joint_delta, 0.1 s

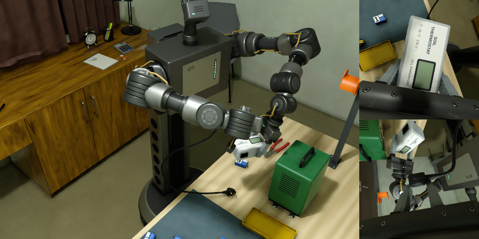R joints 126 31 -129 72 4 91 86, 540 -164 470, -47 68 -56, -83 -56 1, 32. L joints 113 7 -111 90 -46 33 -107, 508 -45 252, -16 -39 -91, -93 36 1, 70. Torso joints 734. Base. Camera 1116 -876 1187, -62 47 -63, 61 79 0

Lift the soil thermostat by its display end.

R500499495501507500491468 L550464475417492630382490 B500500500
